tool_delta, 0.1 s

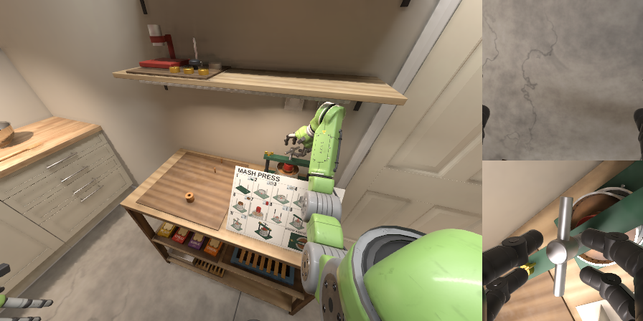R 259 442 637, -16 86 49, 57 48 -66, 30, tips 19 -23 146, 18 23 147, -18 23 147, -18 -40 147. L -639 607 94, -15 96 23, 97 19 -17, 126, tips 18 74 147, 18 -74 147, -18 -74 147, -18 74 147. Base. Head -20 39. Camera 1563, 0 63 78, 100 0 0

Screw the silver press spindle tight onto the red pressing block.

R500500500500500500501t500500500i500501500m500501500r500512500 L500500500500500500500 B500500500 E499500
